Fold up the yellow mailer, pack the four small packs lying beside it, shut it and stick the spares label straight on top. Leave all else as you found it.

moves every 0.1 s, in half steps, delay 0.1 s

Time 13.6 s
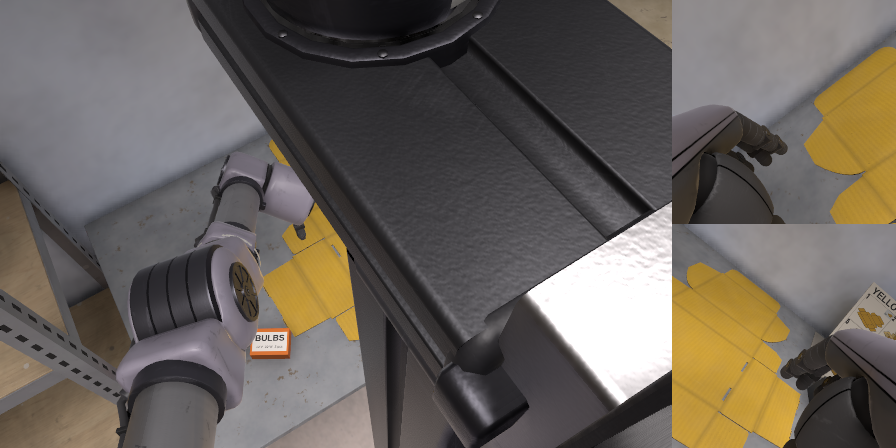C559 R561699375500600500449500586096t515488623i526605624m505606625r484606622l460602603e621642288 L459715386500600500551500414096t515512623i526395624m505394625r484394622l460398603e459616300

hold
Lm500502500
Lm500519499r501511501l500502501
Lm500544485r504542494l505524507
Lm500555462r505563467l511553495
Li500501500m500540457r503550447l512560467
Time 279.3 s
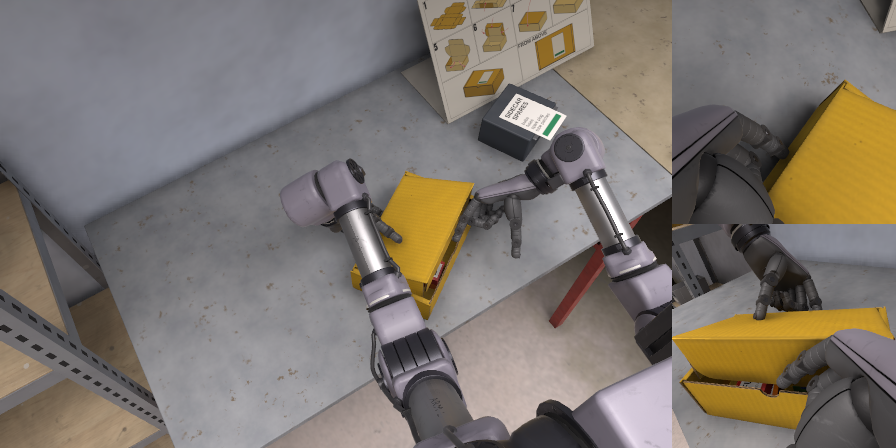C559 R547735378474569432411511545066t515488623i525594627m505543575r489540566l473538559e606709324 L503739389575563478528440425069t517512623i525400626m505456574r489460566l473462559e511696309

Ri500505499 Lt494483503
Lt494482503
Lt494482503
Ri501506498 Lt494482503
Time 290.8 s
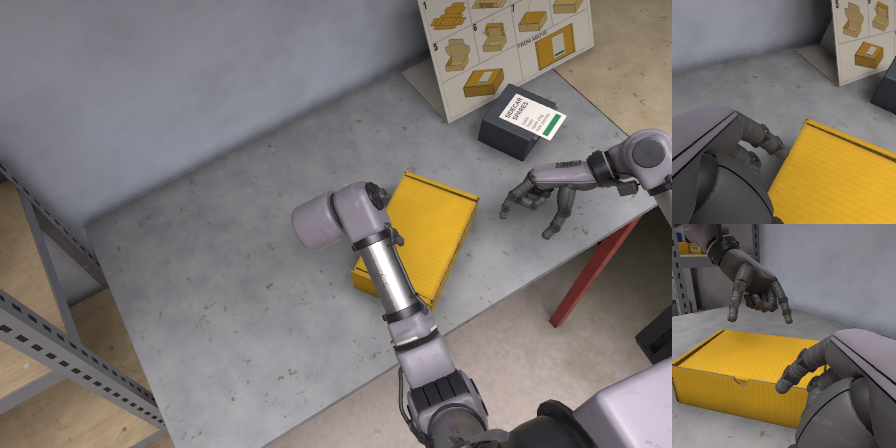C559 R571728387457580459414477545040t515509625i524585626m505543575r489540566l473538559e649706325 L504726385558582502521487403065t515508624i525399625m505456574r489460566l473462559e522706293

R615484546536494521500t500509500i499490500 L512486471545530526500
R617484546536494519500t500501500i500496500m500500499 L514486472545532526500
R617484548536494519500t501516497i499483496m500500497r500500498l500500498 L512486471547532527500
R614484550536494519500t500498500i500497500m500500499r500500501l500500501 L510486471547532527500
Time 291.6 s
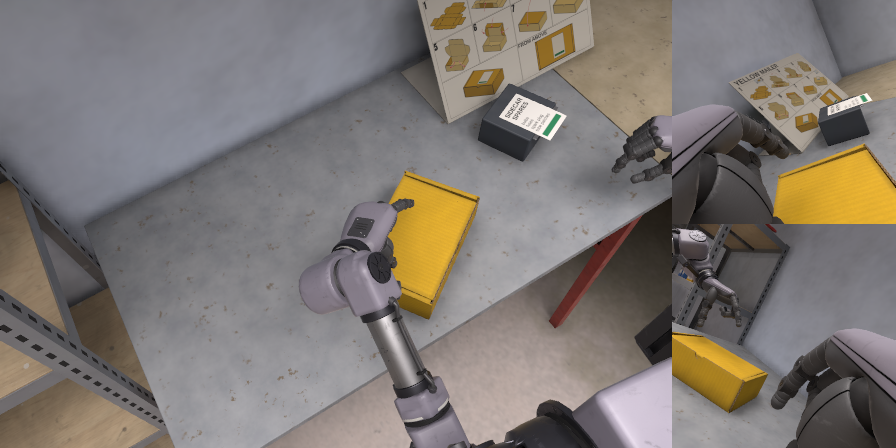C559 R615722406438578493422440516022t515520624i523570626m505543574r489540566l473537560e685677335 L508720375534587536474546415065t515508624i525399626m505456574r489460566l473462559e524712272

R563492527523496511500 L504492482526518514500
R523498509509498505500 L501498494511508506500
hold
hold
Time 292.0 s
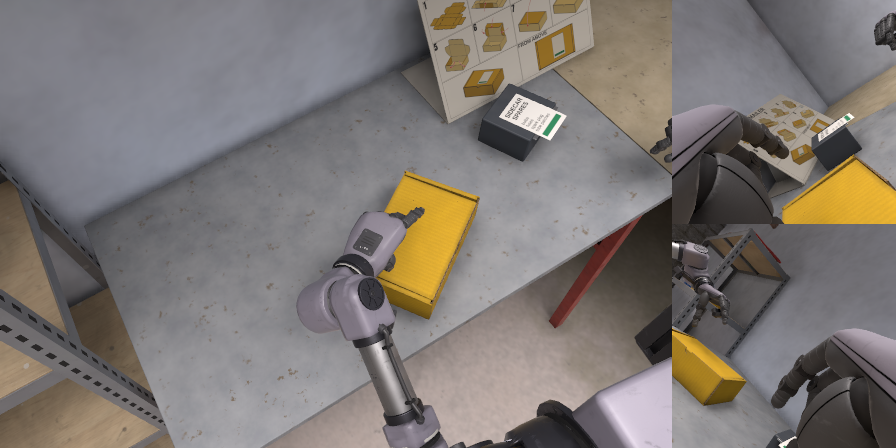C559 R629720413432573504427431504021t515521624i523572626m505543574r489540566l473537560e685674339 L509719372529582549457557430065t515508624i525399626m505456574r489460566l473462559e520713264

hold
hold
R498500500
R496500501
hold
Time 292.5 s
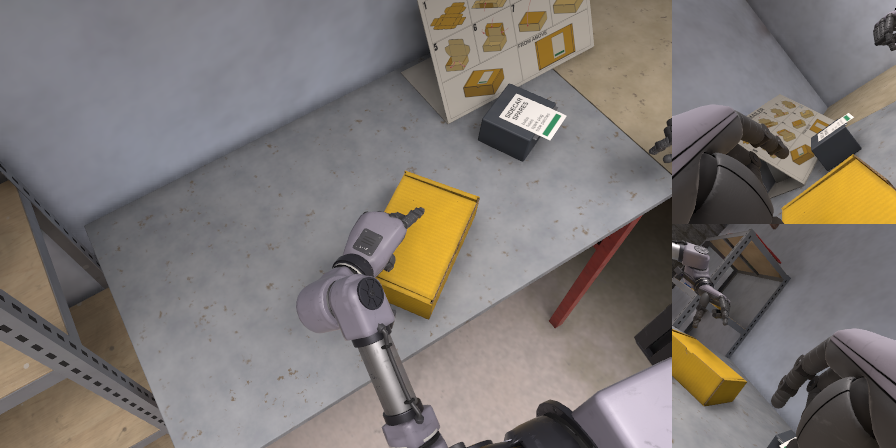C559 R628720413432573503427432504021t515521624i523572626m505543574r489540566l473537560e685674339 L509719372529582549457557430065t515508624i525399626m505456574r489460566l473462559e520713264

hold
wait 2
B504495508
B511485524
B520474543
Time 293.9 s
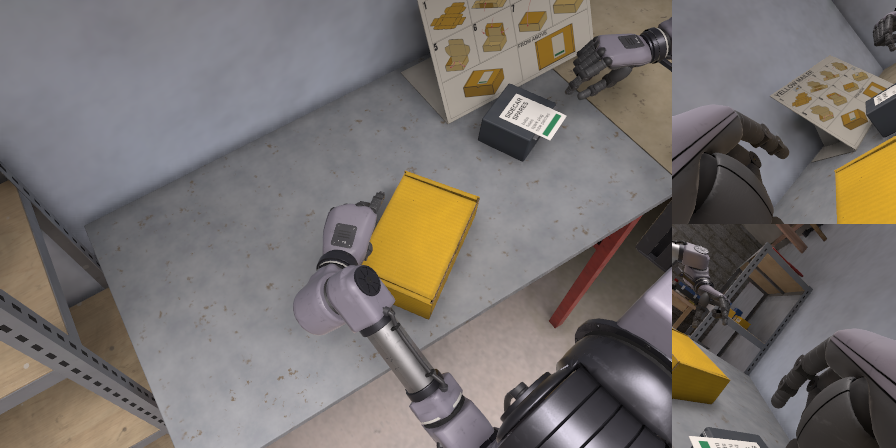C559 R597720453434573483429432482021t515521624i523572626m505543574r489540566l473537560e672674398 L495719379514582556480558421065t515508624i525399626m505456574r489460566l473462559e536713278

hold
hold
hold
hold
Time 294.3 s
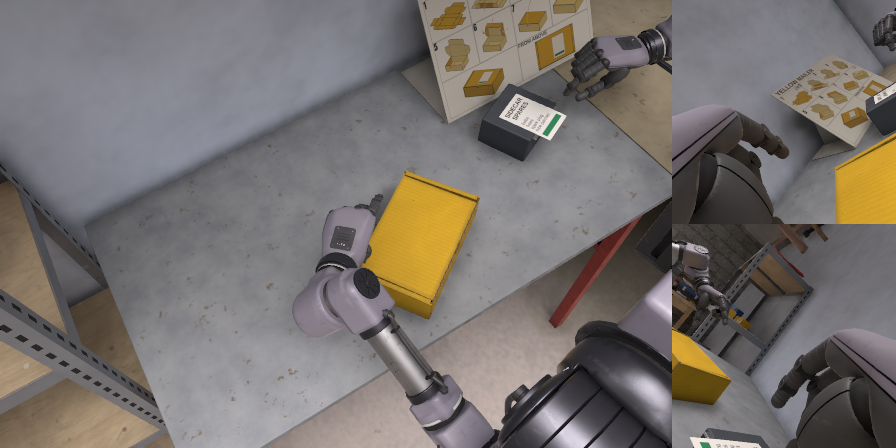C559 R597720451434573484429432482021t515521624i523572626m505543574r489540566l473537560e673674397 L495719378514582556480557421065t515508624i525399626m505456574r489460566l473462559e536713278

hold
R510518485496498514500t500502500i500497500
R518534472492498527500t500505500i500495500
R523546463491498535500
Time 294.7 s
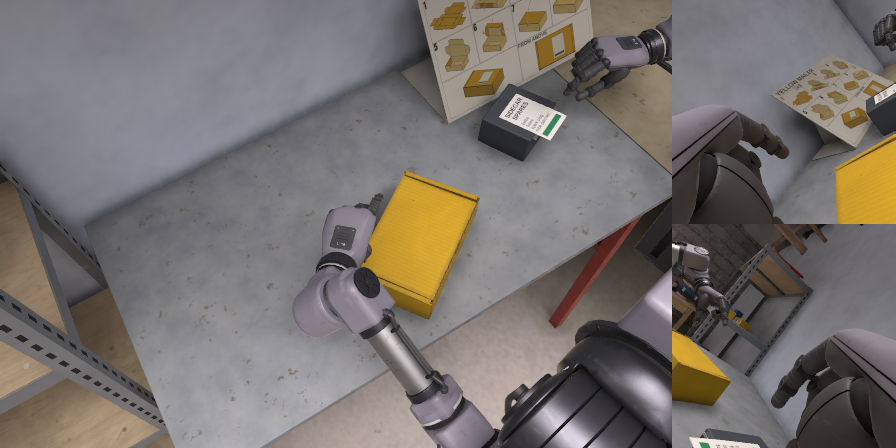C559 R598722450430569482433427483020t515522624i523570626m505543574r489540566l473537560e671677396 L495719378514582556480557421065t515508624i525399626m505456574r489460566l473462559e536713278

R521548463491498535500t500504500i500496500
R514550468492498531500i500496499
R503552476493498525500t501515496i499484495m500500498r500500498l500500498
R483548492496498516500t500501500i500500501m500501500r500500499l500500499
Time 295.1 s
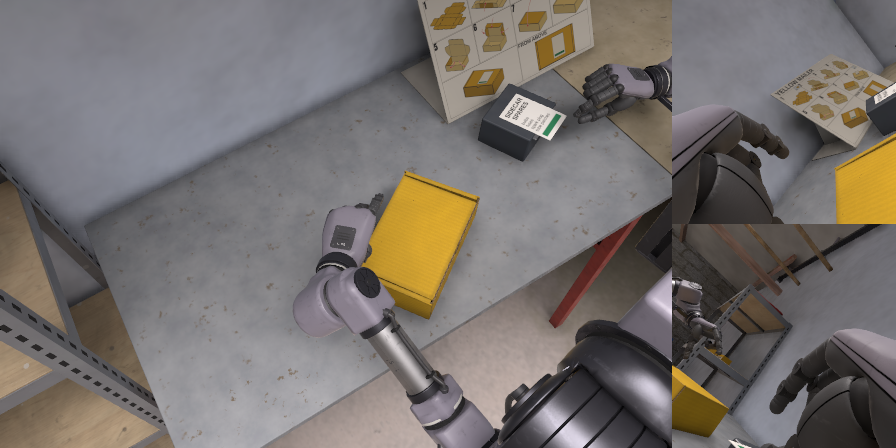C559 R601731442416549478452413487012t515527624i522564625m505543574r489540566l473537560e661685395 L495719378514582556480557421065t515508624i525399626m505456574r489460566l473462559e536713278

R462536511t500507499i499495499m500500499
R452518524t499494502i501508502m500500501r500500501l500500501
R454508526
R474502517
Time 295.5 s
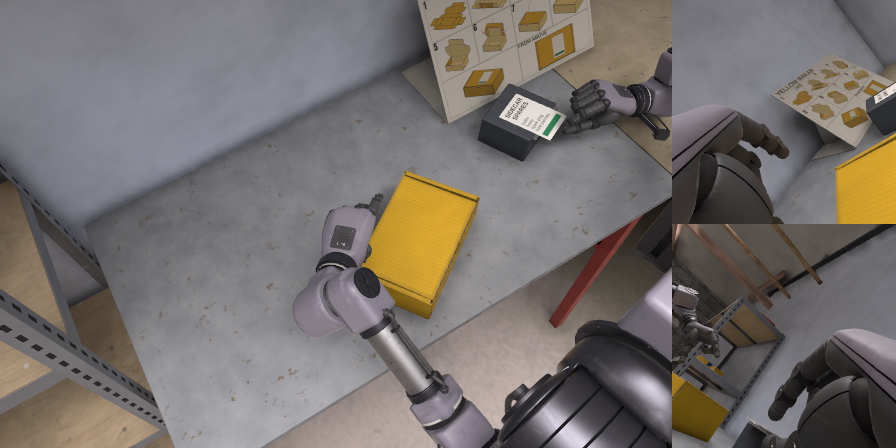C559 R595737444414545477457410488004t515533623i522559624m505544573r489540565l473537559e649687400 L495719378514582556480557421065t515508624i525399626m505456574r489460566l473462559e536713278

R489500509
hold
hold
R500500500
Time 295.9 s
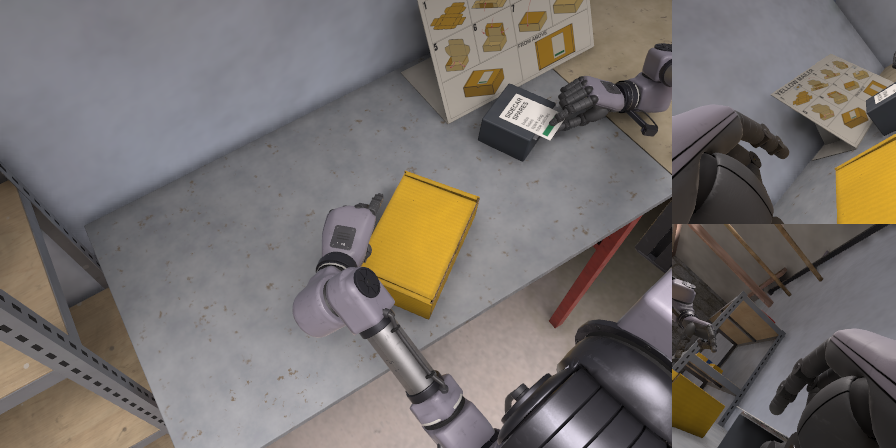C559 R591737446414545477456411488011t515528624i522565625m505544574r489540566l473538559e644686404 L495719378514582556480557421065t515508624i525399626m505456574r489460566l473462559e536713278

hold
Rt501504500i500498500
Rt500506500i499496500
hold
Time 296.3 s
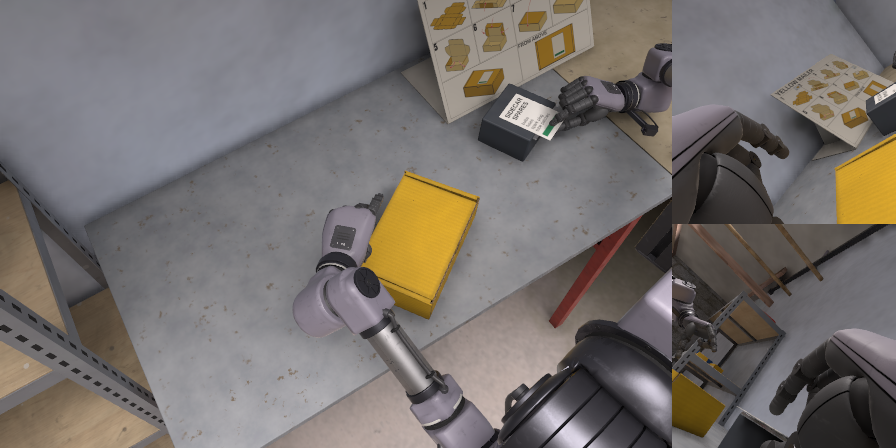C559 R591737446414545477456411488007t515531624i522563625m505544574r489540566l473538559e644686403 L495719378514582556480557421065t515508624i525399626m505456574r489460566l473462559e536713278

Rt500505500i500496500
Rt500504500i499496500
Rt500504500i499496500
Rt500505500i500495500
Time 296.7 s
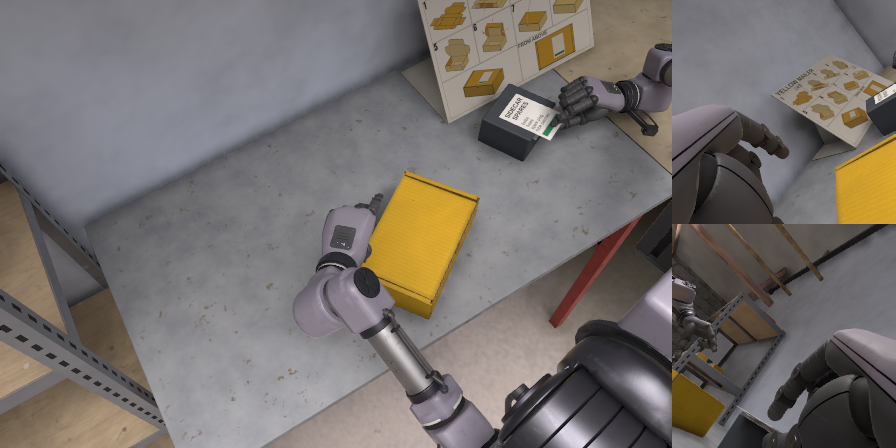C559 R591737446414545477456411488000t515536624i521559625m505544574r489540566l473538559e644686403 L495719378514582556480557421065t515508624i525399626m505456574r489460566l473462559e536713278

Rt500505500i500495500
Rt500505500i500495500
Rt500503499i500498499
Rt501507497i500493497m500500499r500500499l500500499
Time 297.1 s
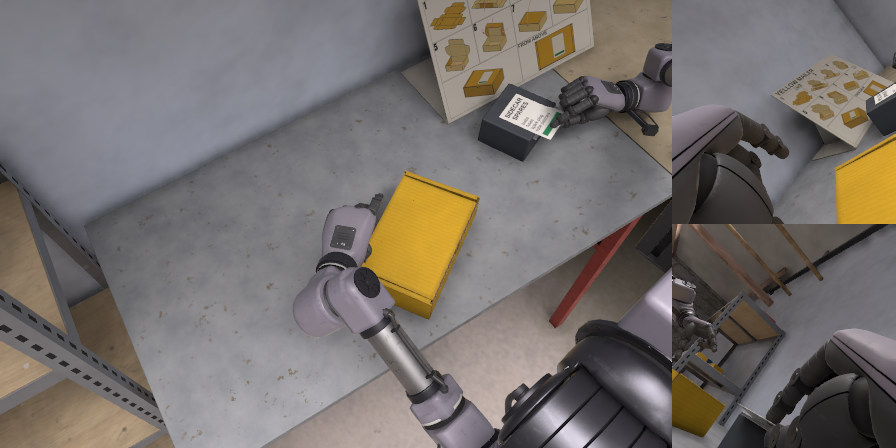C559 R592737446414545477456411488000t515540625i521555626m505544574r489540566l473538559e644686403 L495719378514582556480557421065t515508624i525399626m505456574r489460566l473462559e536713278

Rt501512495i499489495m500500497r500500497l500500497
Rt502513495i499487494
Rm500500497r500500497l500500497
Ri499488495m500500497r500500497l500500498
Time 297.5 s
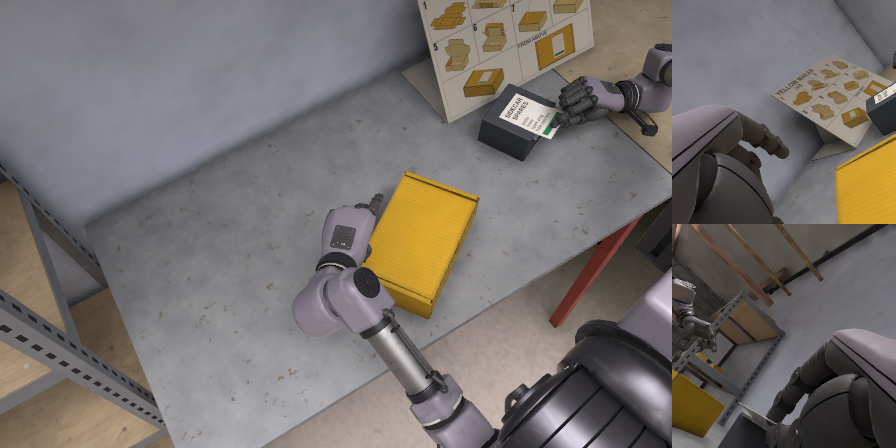C559 R591737446414545477456411488000t515542624i521554625m505544571r489540563l473538556e644686403 L495719378514582556480557421065t515508624i525399626m505456574r489460566l473462559e536713278

Rm500500497l500500498
Rm500500497r500500497l500500498
hold
Rt501511496m500500497r500501497l500501498
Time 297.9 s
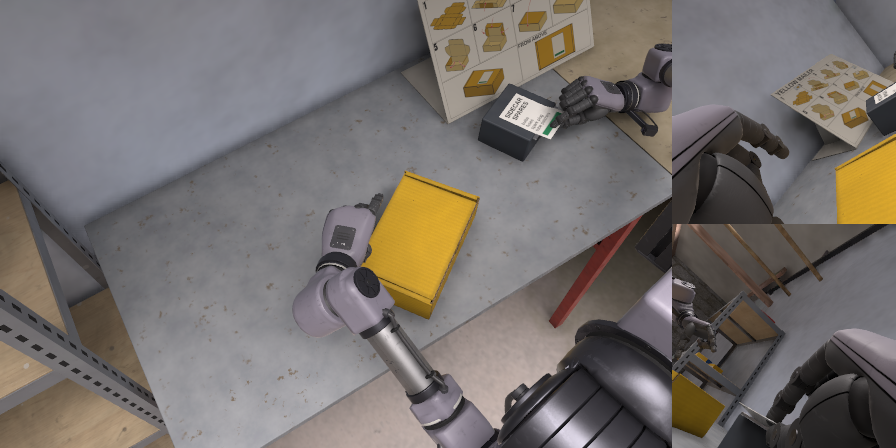C559 R591737446414545477457411488000t515542624i521554625m505544567r489540559l473538554e644686403 L495719378514582556480557421065t515508624i525399626m505456574r489460566l473462559e536713278

R502500500
Rm500500497r500501498l500501498
hold
hold
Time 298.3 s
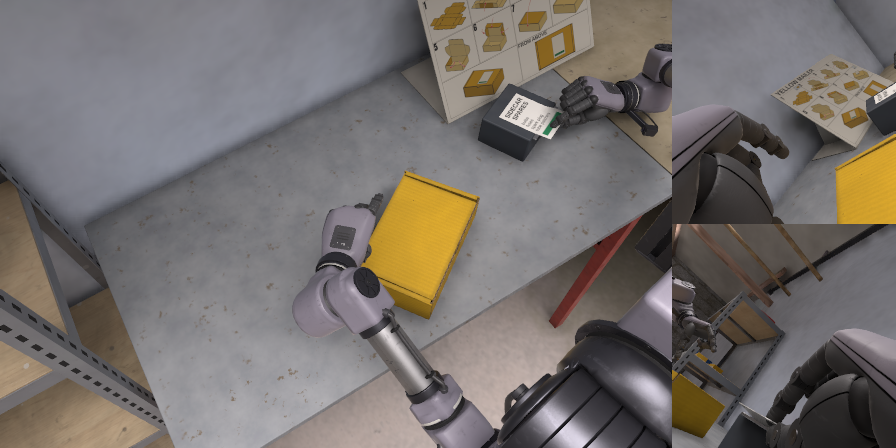C559 R591737446414545477457411488000t515542624i521554625m505544564r488541557l473539552e644686403 L495719378514582556480557421065t515508624i525399626m505456574r489460566l473462559e536713278

R508484499501500496500m500501499r500502499l500501499 Lt500496500i500504500
R515466496503500492500 Lt500492500i499508500
R517450490504500484500 Lt500490500i499510500
R512436487507500479500 Lt500490500i499510500
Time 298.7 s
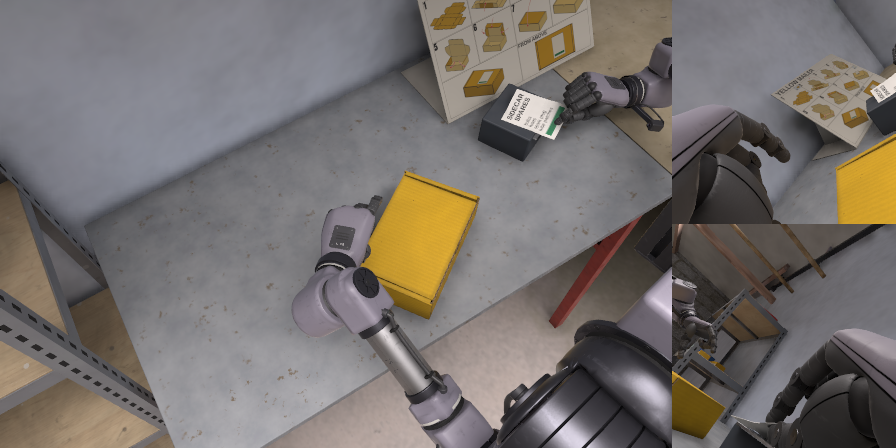C559 R593733445416549477453413487000t514544623i521552624m505545563r488543556l472540551e651687399 L495719378514582556480557421055t515502624i525406626m505456574r489460566l473462559e536713278

R502424484507500477500 Lt500490500i499510500
R493420481505500476500 Lt500489500i499510500
R476434470498500484500 Lt500488500i499510500
R455452458491502491500 Lt500490500i499511500
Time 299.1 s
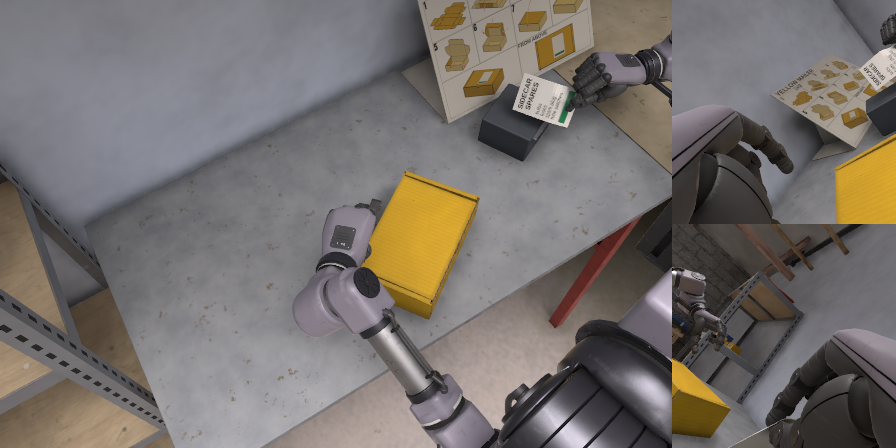C559 R592717441426564479438423484000t513544623i521552624m505545563r488543556l472540551e676674394 L495719378514582556480557421034t515487624i523420626m505456574r489460566l473462559e536713278

R435474445482504500500t504509497l500501500 Lt500492500i499511500
R424490437477504505500 Lt500493500i499511500
R416496434475504509500 Lt500492500i499511500
R414496434473504508500 Lt500490500i500506500
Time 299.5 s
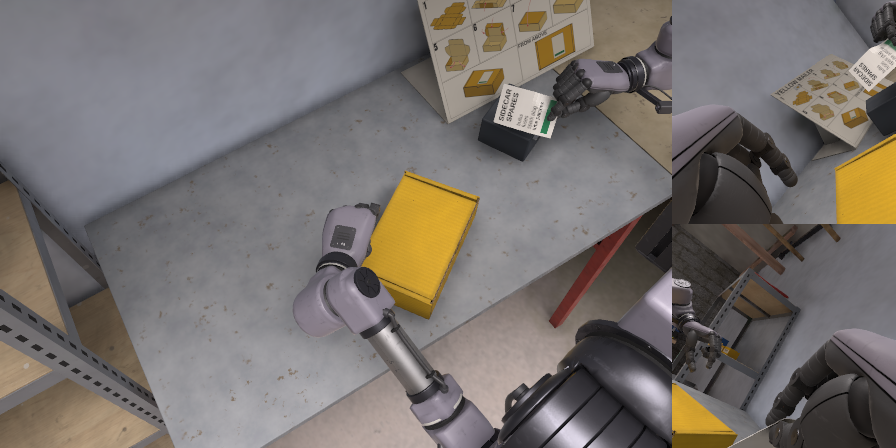C559 R578714428425560471439421497000t514544623i521552624m505545563r488543556l472540551e677678389 L495719378514582556480557421017t515477625i522434626m505456574r489460566l473462559e536713278

R414500432468504510500 Lt500499500
R416504432464506511500 Lt501490497i499513496m500500498r500500499
R416508432462506511500 Lt500499500i500502500m500501500r500499500
R414508432460506511500 Lt500498500
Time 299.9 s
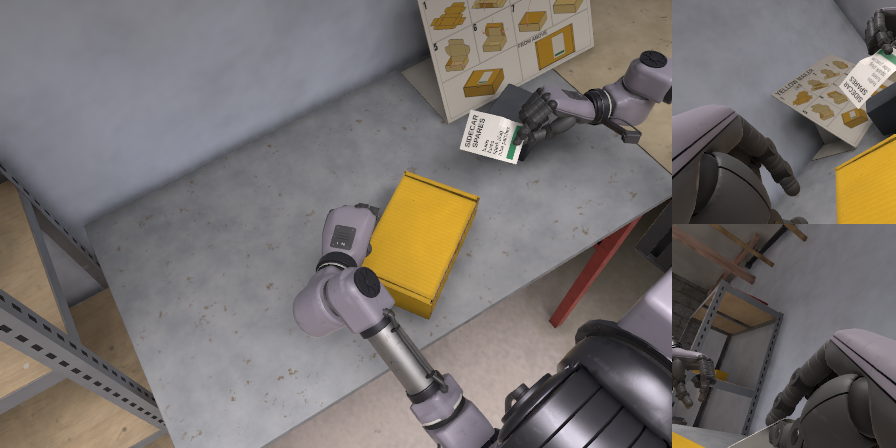C559 R562713416421548462444419516000t514544623i521552624m505545563r488543556l472541551e671689381 L495719378514582555480557421004t516469623i521444624m505456573r489460566l473462559e536713278

R414508434460506511500 L502502498t500489497i499509496m500500499r500500499l500500499
R416510434458506510500 L507506495502502500500t499501500i500498500m500499500r500501500l500500501
R416514432456506510500 L517516490502506498500t499501501
R416518432454506512500 L524522485504510499500m500500501r500500501
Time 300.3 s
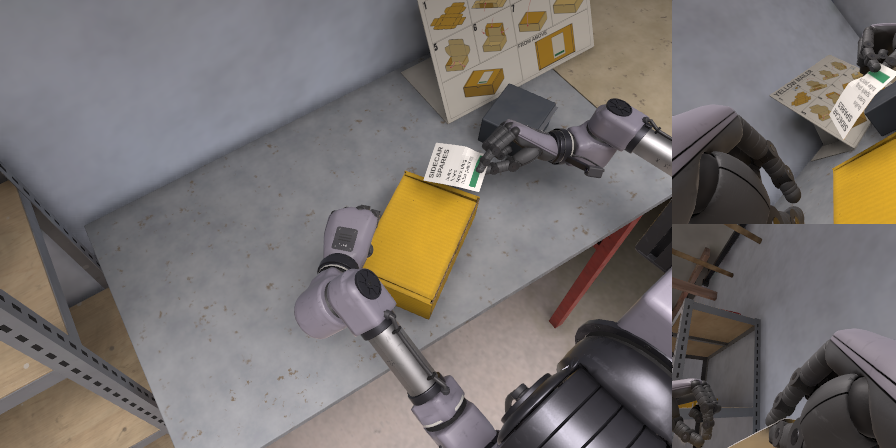C559 R544715402416529454451423542000t514544623i521552624m505545563r488543556l472541551e656704364 L496720377514582556479558421001t515466623i521444624m505456574r489460565l473462559e537713277

R416520432454506512500 L526526483504512499500t500501501
R424522437456506510500 L524524483504510499500
R455532458473504504500 L515514490502506498500
R488546482486502496500t505509497 L508506497
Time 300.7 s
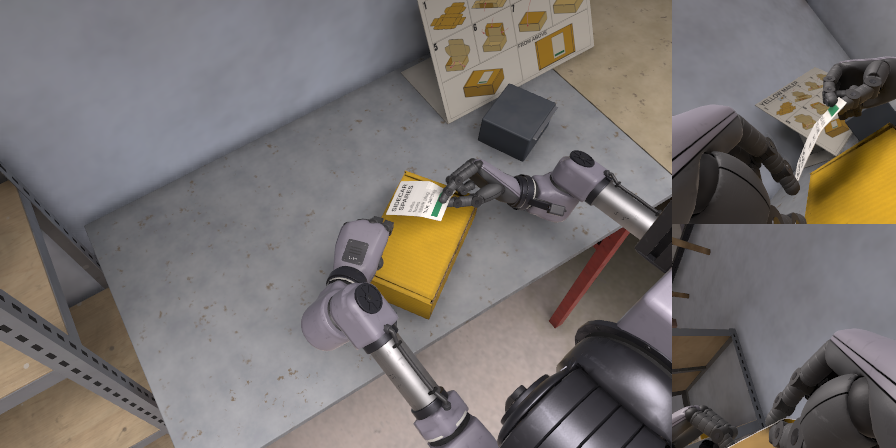C559 R528718388412506452459437566000t514544623i521552624m505545563r488543556l472541551e637712344 L501724374519580557474560424006t515469624i522439625m505456574r489460566l473462560e538713273

R510546497494500487500
R512538498494500483500
R506522497
hold
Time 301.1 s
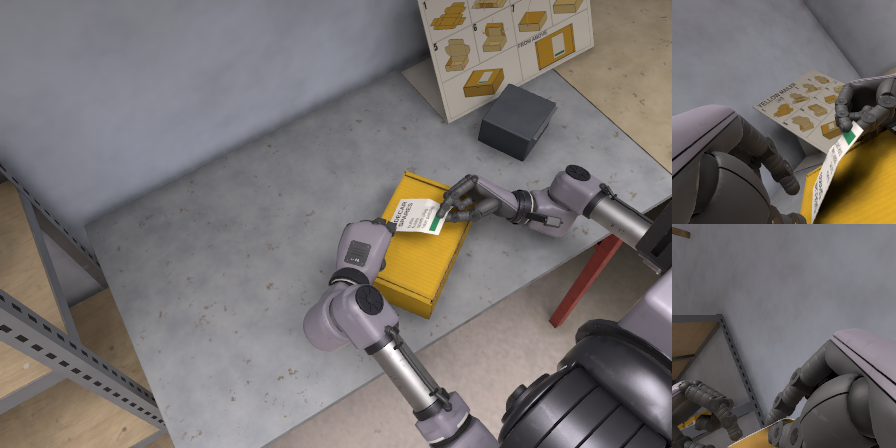C559 R529727386413511452455444570000t514544623i521552624m505545563r488543556l472541551e635712340 L502725374520580557474560425006t515469624i522439625m505456574r489460566l473462560e538713272

R502500502
hold
hold
R501494496502506502500
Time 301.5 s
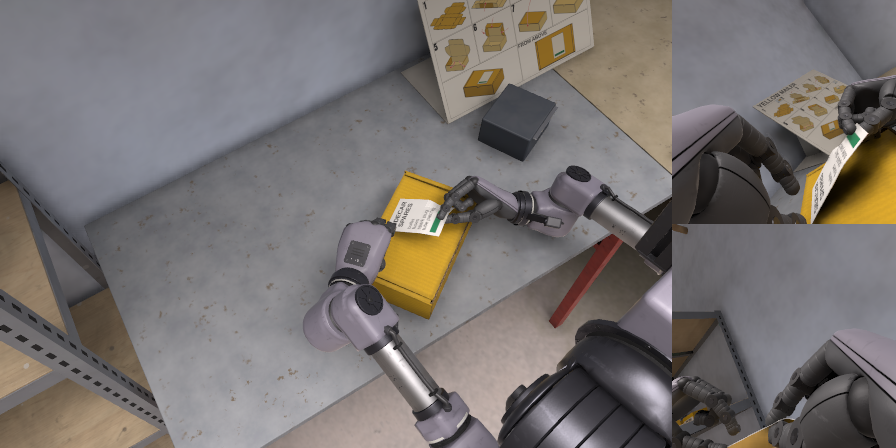C559 R529727387413511452455444569000t514544623i521552624m505545563r488543556l472541551e636712340 L502725374520580557474560425006t515469624i522439625m505456574r489460566l473462560e538713272

R501490494501510504500
R503498494500508502500 L503502505
R503506496498502498500 L507502511502502500500
R502508500499500496500 L509502521504504499500
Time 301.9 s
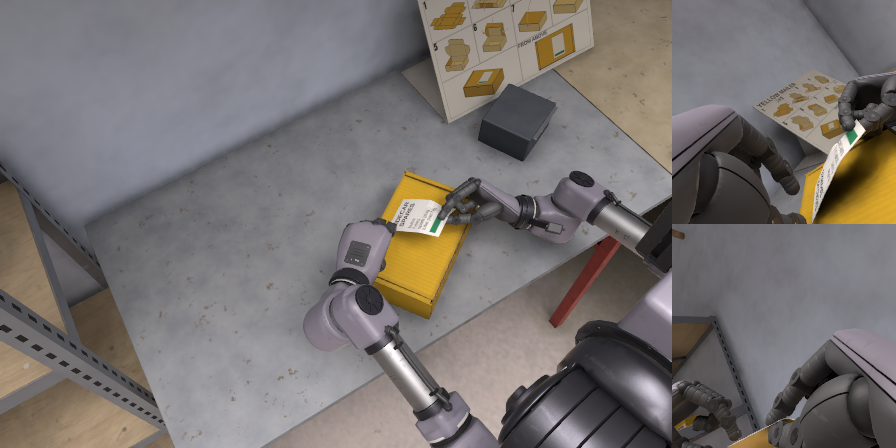C559 R529726386411510456459444571000t514544623i521552624m505545563r488543556l472541551e636712337 L502725375520580557474560425006t515469624i522439625m505456574r489460566l473462560e539713272

L511504526504506499500
L513504526505506497500
L513504526505506497500
L512504528504506499500
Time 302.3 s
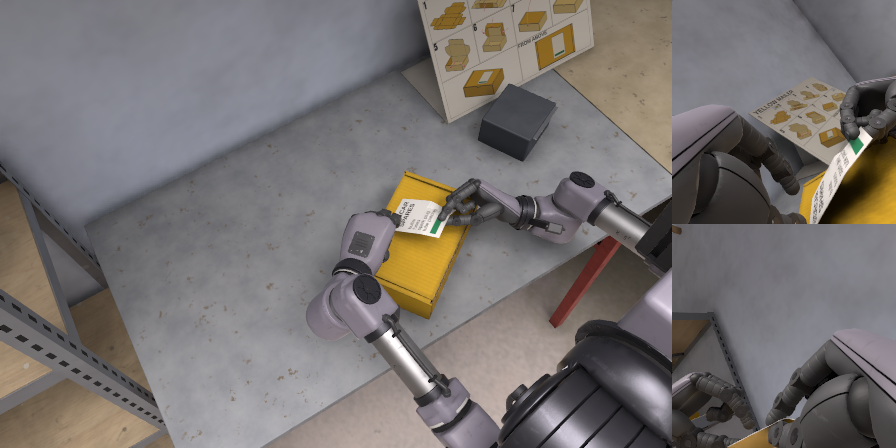C559 R529727386411512456458445572000t514544623i521552624m505545563r488543556l472541551e637712337 L505726381524577559471564428006t515469624i522439625m505456574r489460566l473462560e539713278

R498500500 L514504528504504499500
L514504528506504499500
R500500500498500498500 L513504526506506499500
L512504528505506497500
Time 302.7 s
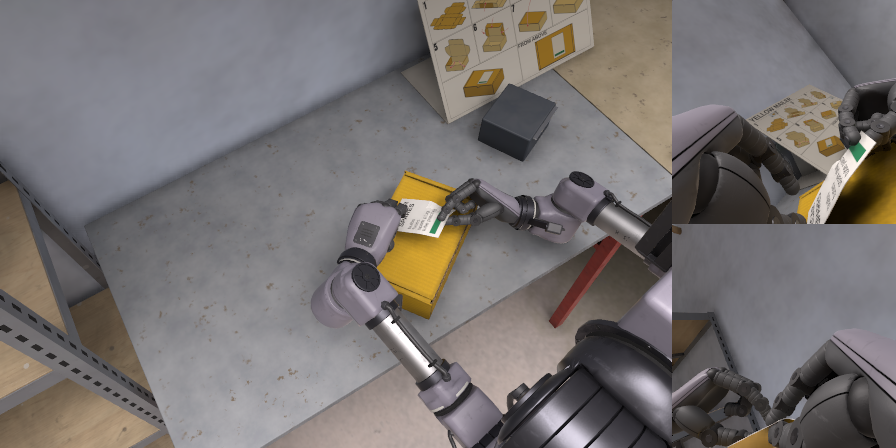C559 R529727386411512456458445572000t514544623i521552624m505545563r488543556l472541551e636712337 L508726386526575561470566431006t515469624i522439625m505456574r489460566l473462560e541712283

L512504528505504497500
L514504528504504499500
L513506524504506499500
R498500502 L506514515
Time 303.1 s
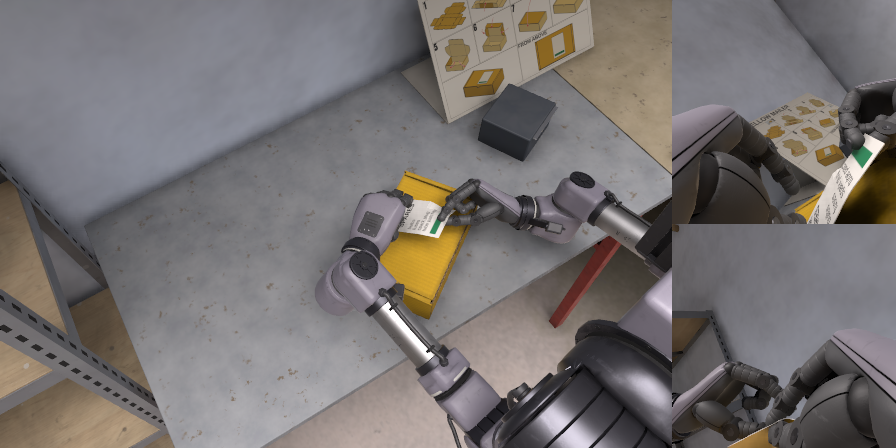C559 R529727386411512456457446572000t514544623i521552624m505545563r488543556l472541551e636712336 L511727392530572562468569435006t515469624i522439625m505456574r489460566l473462560e541711289

R495500503 L501526506
R494500501498500498500 L500532500
R496500501 L500532500
R496500501498500498500t506510497 L500532498
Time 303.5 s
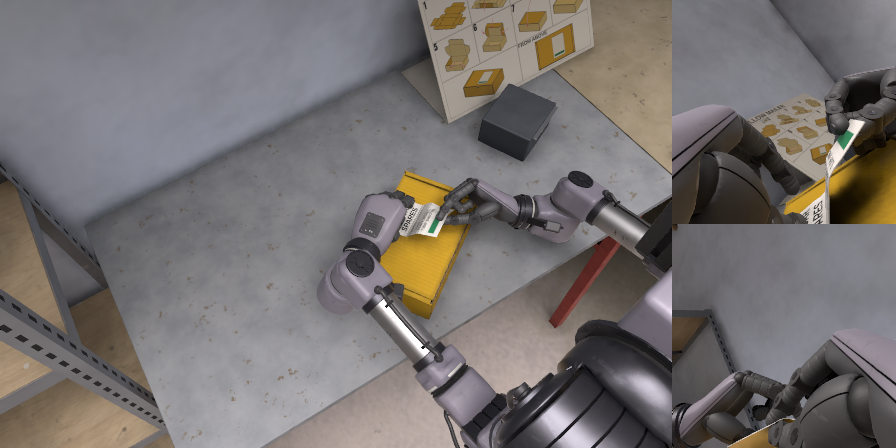C559 R528727386411513456457447573000t514544623i521552624m505545563r488543556l472541551e635712336 L511733393531572562468570436003t515465624i522439625m505456574r489460566l473462560e539711289

L500532498
R498500502500500498500 L500524498t499509502
Lt498515504
Lt498519505
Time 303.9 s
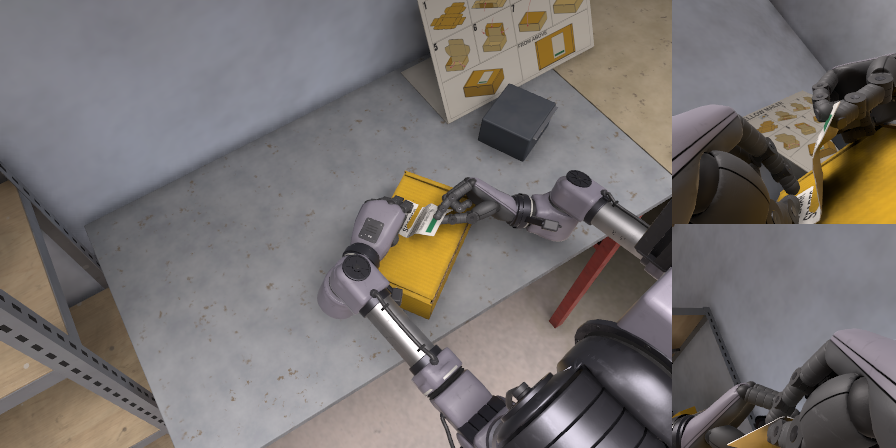C559 R527727387411513456456447573000t515544624i521552625m505545563r488543556l472541551e635712336 L510736393531572562468570436000t517455620i522439625m505456574r489460566l473462560e538711289

Lt497523506
L504514499t497525506
L504520499t496528506
R502500498 L504526499t496530505
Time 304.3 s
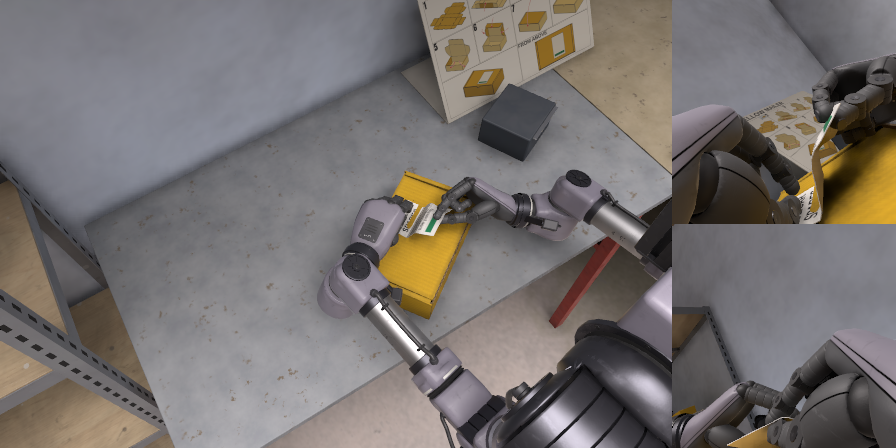C559 R527727387411513456456447573000t515544624i521552625m505545563r488543556l472541551e635712336 L510735393531572563468570436000t517456621i522439625m505456574r489460566l473462560e538711289

Lt495533505
Lt495536506
L506524499t494540506
Lt494542506
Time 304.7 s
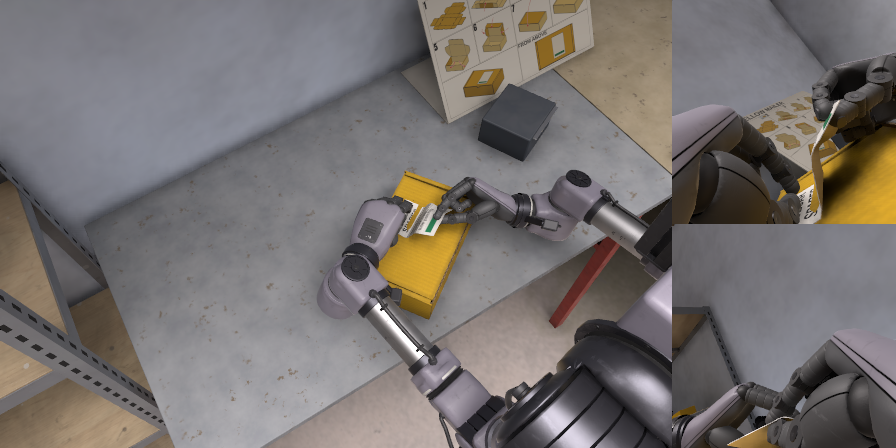C559 R527727387411514456456447573000t515544624i521552625m505545563r488543556l472541551e635712336 L510736393531571563468570436000t518455620i522439625m505456574r489460566l473462560e538711289

Rt503507497i499492497 Lt493543505
Rt501502499i500497499 Lt493544505
Rt500499500i500501500 Lt493545505
hold
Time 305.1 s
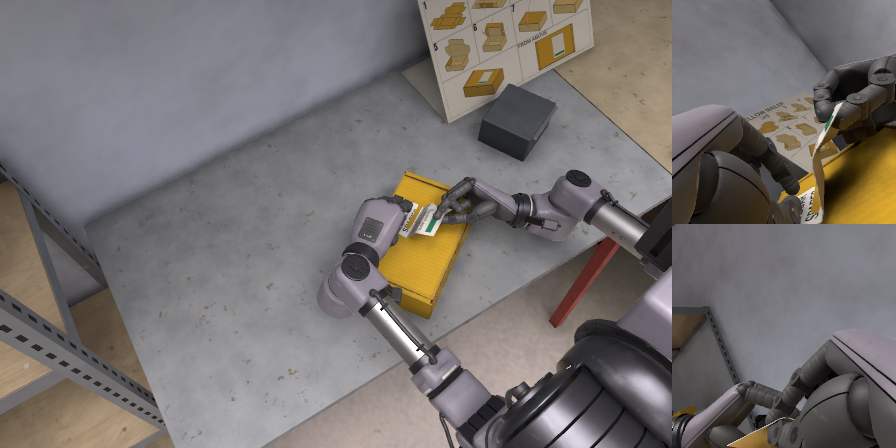C559 R527727387411513456456447573000t514543624i521552625m505545563r488543556l472541551e635712336 L510735393531571563468570436000t518457620i522439625m505456574r489460566l473462560e538711289

Rt501499500i500501500
Ri500501500
Rt500497500i500503500 Lt492544504
Rt500489500i501508500m500499503r500499503l500499502
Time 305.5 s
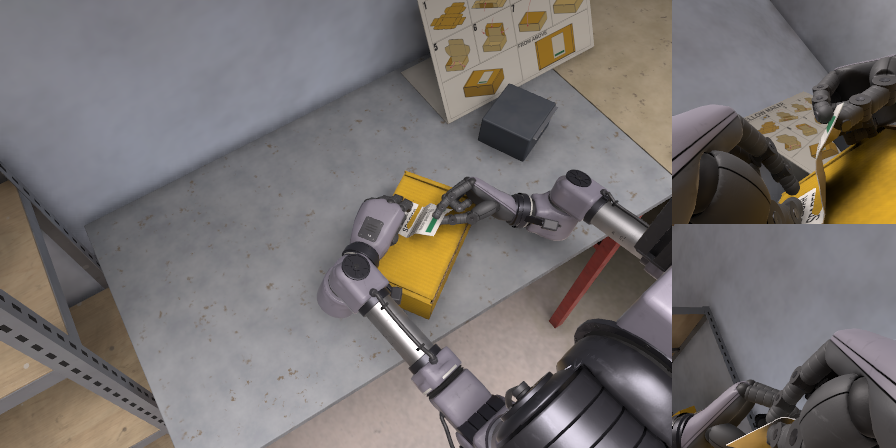C559 R527727387411513456456447573000t515542623i521555625m505545563r488543556l472541551e635712336 L510735393531571563468570436000t518458621i522439625m505456574r489460566l473462560e538711289

Rt500483500i501511500m500499507r500497506l501498505
Rt501482501i501508501m500498507r500497507l501497505 Lt492544503
Rt501483501m500500506r500498506l500498505
Rt502487501m500500504r500500504l500499504 Lt492544503
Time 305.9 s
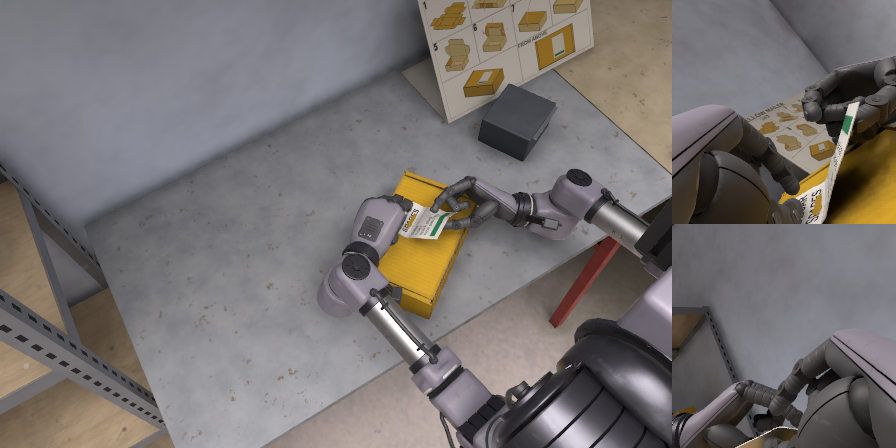C559 R528727387411514456456447573011t514528623i522565626m505543571r489540563l473537556e635712336 L510735393531571563468570436000t517458621i522439625m505456574r489460566l473462560e538711289

Rt502490501m500501503r500500503l500500503
hold
Rt503495502m500500501
Rt504496502
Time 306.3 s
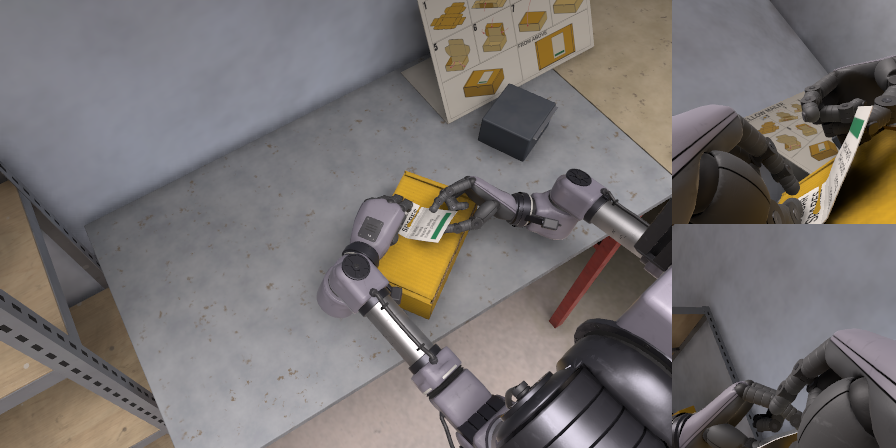C559 R528727387411514456456447572017t514523623i522565626m505544574r489540566l473537559e635712337 L510735393531571563468570436000t517458621i522439625m505456574r489460566l473462560e538711289

Rt504497502
R507500493t503499502 Lt491544503
R514500490t503499501
R516500488t503500501
